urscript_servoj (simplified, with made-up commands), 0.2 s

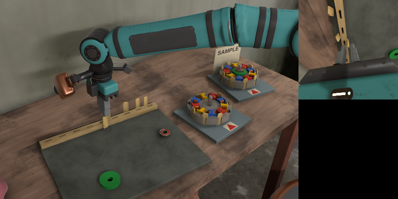R joints 30 23 82 0 75 -53, 769 -404 84, 0 0 -100, -39 92 0, 15. Camera 855 439 710, -22 -79 -57, -96 27 0
servoj([0.5192, 0.3957, 1.4382, 0.0019, 1.3031, -0.9251])
rq_move(221)

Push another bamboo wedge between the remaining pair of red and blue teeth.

servoj([0.5191, 0.4001, 1.4421, 0.0022, 1.2964, -1.0254])
